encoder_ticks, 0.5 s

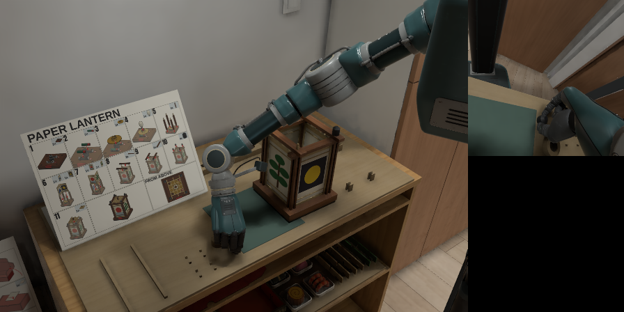R joints 49 5 -92 40 107 -63 -110, 442 61 27, 0 -1 -100, -67 74 -1, 6, tips 15 31 125, 16 60 126, 7 44 74, -10 40 65, -21 39 59. Torso joints 889. Base. Camera 50 780 881, 39 -71 -58, -88 -48 0
2608,2100,1001,2501,3260,1332,794,6,15,31,125,16,60,126,7,44,74,-10,40,65,-21,39,59,889,0,0,2048

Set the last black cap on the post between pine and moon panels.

2658,2207,975,2713,3257,1371,941,0,16,49,119,19,42,119,7,44,68,-10,40,61,-20,40,55,890,0,0,2048
